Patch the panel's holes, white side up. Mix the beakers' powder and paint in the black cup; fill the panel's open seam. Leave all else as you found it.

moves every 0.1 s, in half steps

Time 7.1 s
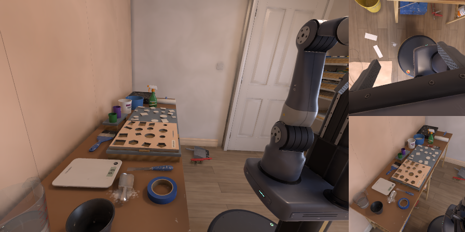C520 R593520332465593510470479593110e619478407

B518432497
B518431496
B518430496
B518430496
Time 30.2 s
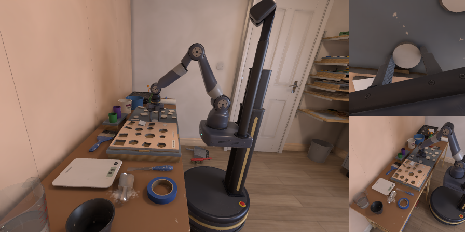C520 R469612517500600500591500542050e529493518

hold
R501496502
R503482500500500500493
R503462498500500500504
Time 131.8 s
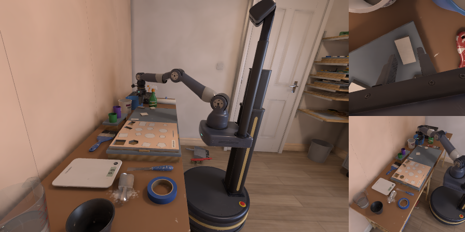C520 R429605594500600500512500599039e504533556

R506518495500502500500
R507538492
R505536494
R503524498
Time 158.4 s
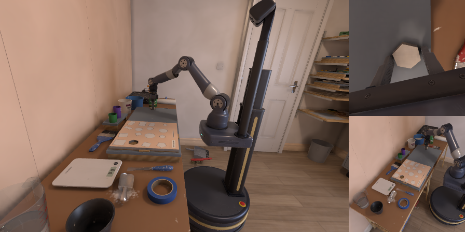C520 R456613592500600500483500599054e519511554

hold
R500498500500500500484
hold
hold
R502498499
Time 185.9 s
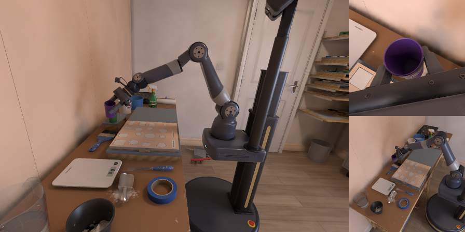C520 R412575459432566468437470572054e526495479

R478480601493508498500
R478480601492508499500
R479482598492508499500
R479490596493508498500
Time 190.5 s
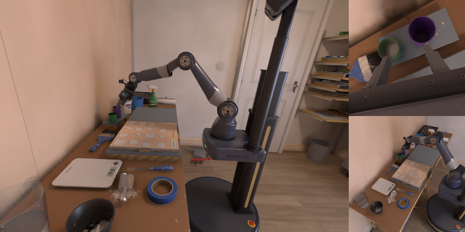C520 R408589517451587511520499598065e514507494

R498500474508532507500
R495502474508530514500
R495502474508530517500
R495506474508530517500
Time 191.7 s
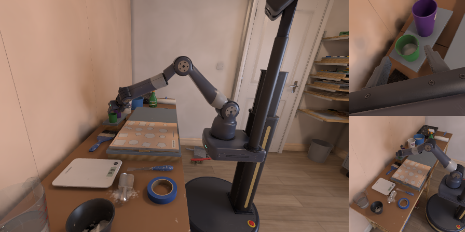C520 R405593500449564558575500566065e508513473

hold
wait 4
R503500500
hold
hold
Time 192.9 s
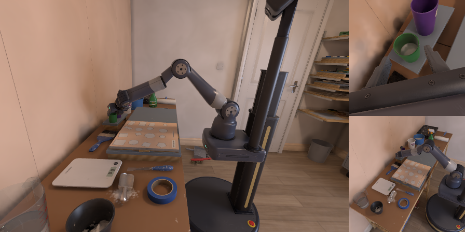C520 R403599502450563559576500565065e506516473

R478542531
R476538531
R477532530
R484524525
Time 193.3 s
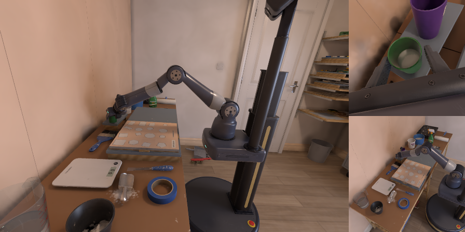C520 R398607509450563559576500564065e500524477

R489514516
R496504508
hold
hold
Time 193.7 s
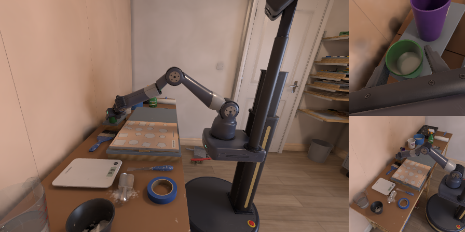C520 R397608510450563559576500565065e499527478

R501498502501500502484
hold
hold
hold
hold
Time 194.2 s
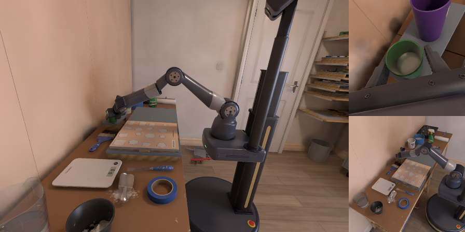C520 R397608510450563560576500565065e499527478

hold
hold
hold
R502496499
R502484499
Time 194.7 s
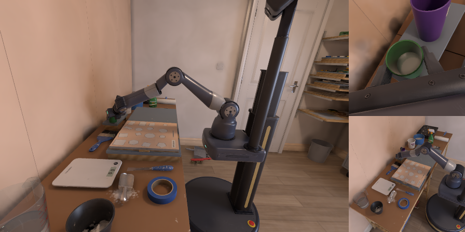C520 R397608510450563560576500565053e499527478

R502468499
R504448485498496501500
R502436463498490501500
R504448432500480500500
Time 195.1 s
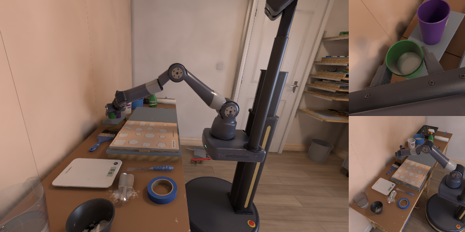C520 R397598506447563557574501567053e502520476

R503468408502470499500
R505476396500466500500
R506478391500466500500
R506478388500466500500
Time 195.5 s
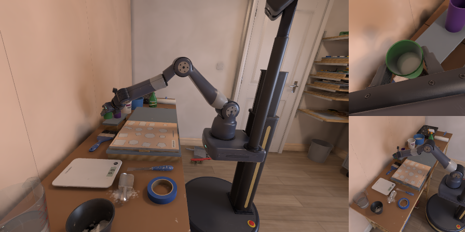C520 R398593484435563544556500583053e508513470

R507478385500464500500
R508480387499464498500
R511482387497466500500
R513484390498466501500
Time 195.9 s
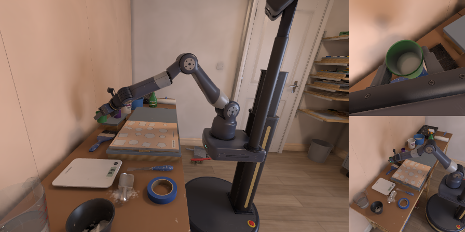C520 R399589458426563525532500595053e513509463

R516484391500464500500
R521490392500466500500
R524492392500466500500
R528494394500464500500
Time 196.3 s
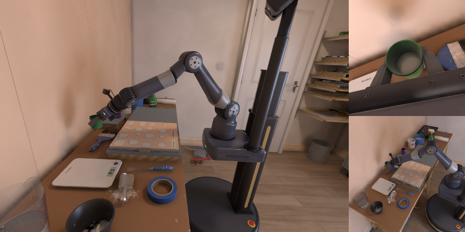C520 R403587434422563505506500600053e517507457

R532498396500464500500
R537502395500466500500
R539504396500466500500
R543506398498464501500
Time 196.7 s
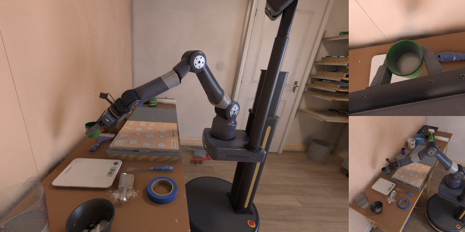C520 R410587410424563485480499598053e520506451

R547510400497464500500
R551512402499466498500
R556516401500466500500
R557518400500464500500
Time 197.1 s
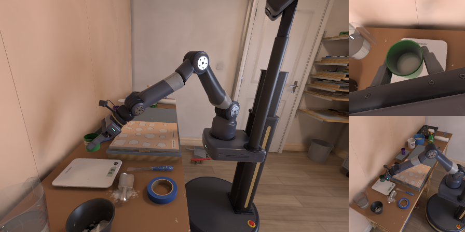C520 R421590387431563465455500589053e523507446

R558518404500464500500
R560516403500464500500
R560518403500464500500
R557516405498466501500
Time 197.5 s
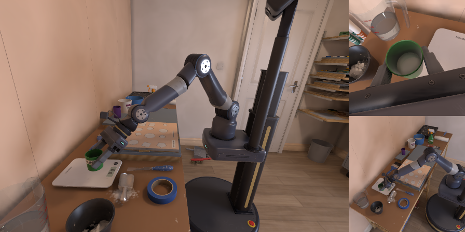C520 R433595366443563448433500574053e524510439

R553514413498468501500
R541508434500476500500
R529506458500484500500
R514500482
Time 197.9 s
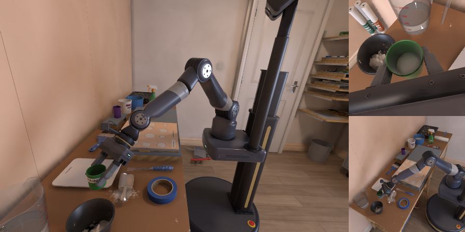C520 R442598351453563439421500561053e524514433

hold
hold
R501498502500498500500
hold
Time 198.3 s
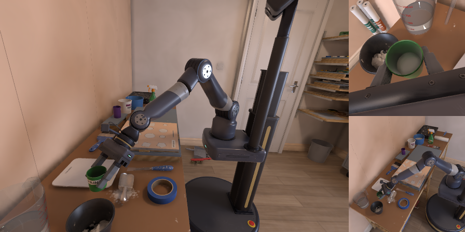C520 R443598350454563438420500560053e524515433

hold
R501496494501500502500
R500496483505498504500
R501496464513496508500
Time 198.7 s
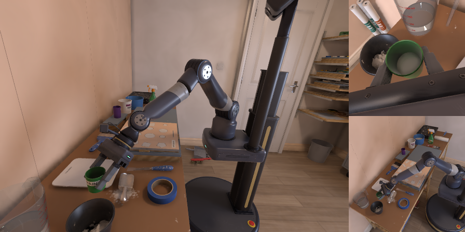C520 R442598348453564439419498559053e524516432

R500494450516494511500
R500492450516494511500
R500492460517494512500
R498492481529490518500
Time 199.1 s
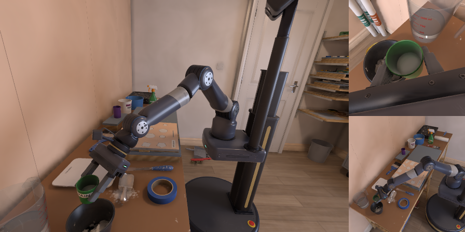C520 R442597337451567445417484554053e525522425

R494490499539484526500
R495492506543482528500
R495494506544484529500
R495494506543484528500
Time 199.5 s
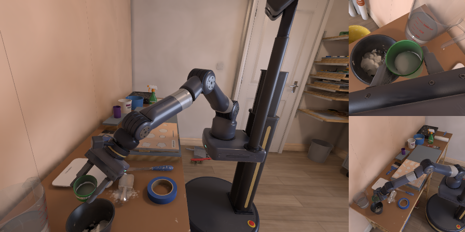C520 R440596337443572460418453533053e527525421

R495496504542484526500
R497496502538486524500
R500496500533488520500
R498494501530488520500
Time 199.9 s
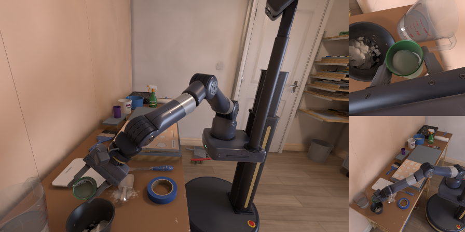C520 R439596337434570475426433507053e529529416

R498496501530488520500
R500498500530488520500
R500498500532488519500
R500498497533488520500
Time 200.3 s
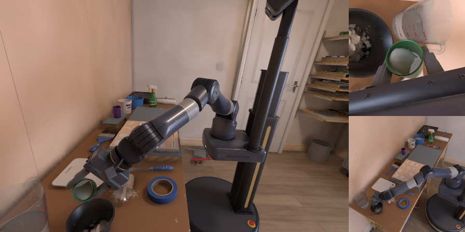C520 R439595337426565484437424483053e531533413

R500500497531488522500
R500500497531488522500
R502500496532488519500
R502498496532488519500
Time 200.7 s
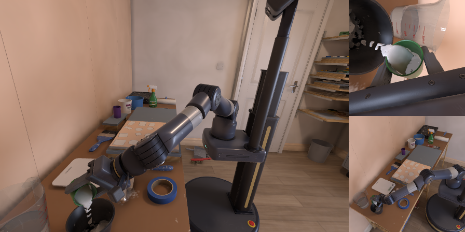C520 R439596336418556491452423458053e532539409

R503496498530488520500
R505494496531488522500
R505494494530488520500
R507494492530488520500
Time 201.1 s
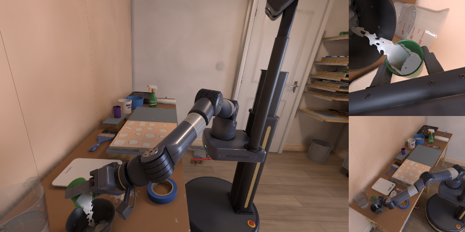C520 R439595334411544495468429437053e534543406

R507494492533488520500
R507496492533488520500
R508496494530488520500
R508498494530488520500
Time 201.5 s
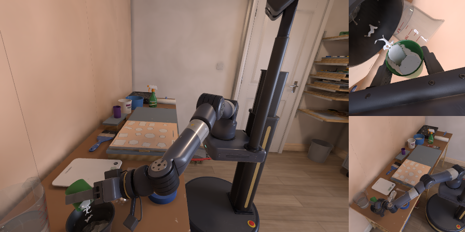C520 R441595332405531496485444419053e536546404

R508498494530488520500
R510496493533488520500
R511496494532488519500
R509498496530488520500
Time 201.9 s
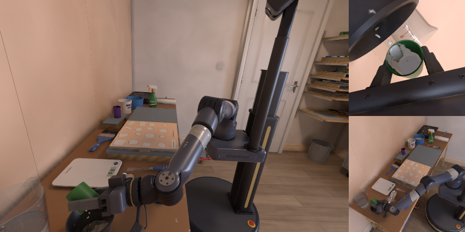C520 R443595331402518493500464407053e537548403

R509496496529488518500
R509496498522490513500
R506496501514494509500
R501498502506498505500
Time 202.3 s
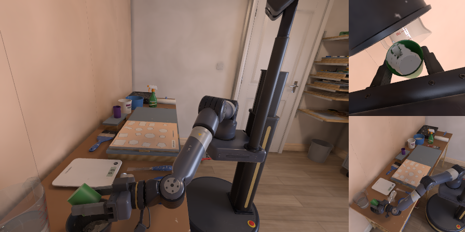C520 R444594330401509488510481402053e538548403

R501498502
hold
R501498502500500500500
R501498502
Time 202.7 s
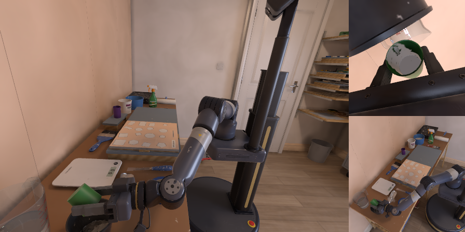C520 R444594329401509488510482402053e538549403

hold
hold
hold
hold
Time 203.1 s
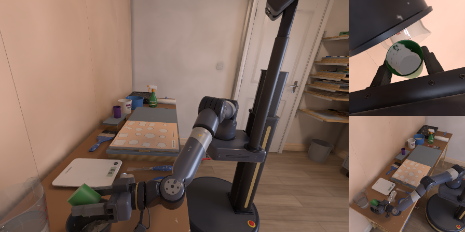C520 R444594329401509488510482402053e538549403

R501496504
hold
hold
hold
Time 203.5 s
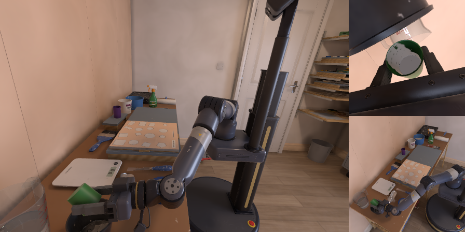C520 R444594330401509488510482402053e538548403

R498498504492502496500
R496500505482506489500
R492500509468512481500
R488500511458516474500
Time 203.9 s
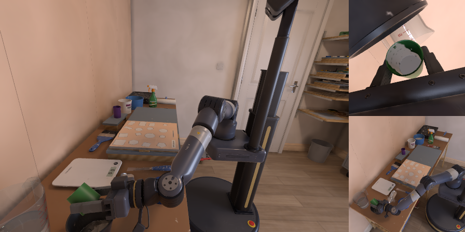C520 R443594330402515491504468405053e537548403

R488498514453518470500
R491498514452520469500
R494498515452520469500
R492500516452518469500
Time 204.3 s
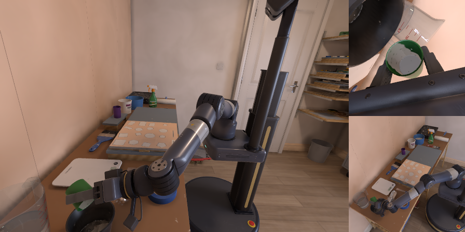C520 R440595333407536496480438424053e536545405

R492502516452518469500
R495504514450520470500
R500500513450520470500
R501496512452518469500
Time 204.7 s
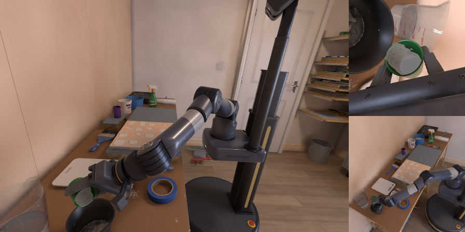C520 R439596336416554492454423456053e533539409

R503496510450518467500
R502496509452518469500
R505496506450518470500
R502498513452520473500
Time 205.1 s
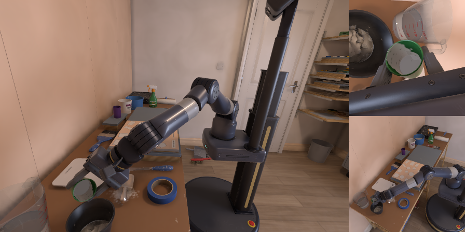C520 R439595337429567480432427494053e530531414

R490498547464524485500
R476498588474532499500
R473496605482534506500
R472498606483534508500
